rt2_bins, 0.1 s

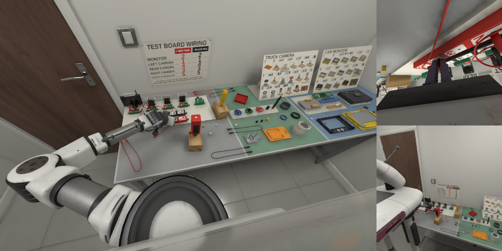R 771 -14 51, 58 -35 -73, 52 86 0, 8. Base. Head -11 52. Camera 242 -15 654, 60 -12 -79, -20 -98 0

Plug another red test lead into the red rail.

0 128 128 132 128 128 128 255 128 128 128 128 128
